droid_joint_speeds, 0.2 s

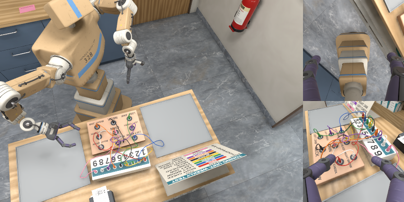R joints 7 130 -118 132 69 23 166, 189 -512 201, 83 15 -53, 15 -99 -5, 69, tips 0 -43 145, 0 43 145. L joints 118 -15 -103 78 -76 30 -87, 347 -19 188, 0 0 -100, 0 -100 0, 126, tips 0 75 146, 0 -74 147. Torso joints 531. Base. Camera 642 -785 1310, -9 47 -88, 97 26 3

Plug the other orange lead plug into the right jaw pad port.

[0.06, -0.09, 0.02, -0.06, 0.00, -0.20, -0.08, 0.45, 0.000, 0.000, 0.000, 0.000, 0.000, 0.000, 0.00, 0.00, 0.00, 0.00, 0.00, 0.00, 0.00, 0.00, 0.000, 0.000, 0.000, 0.000, 0.000, 0.000, 0.000, 0.000, 0.000, 0.00]
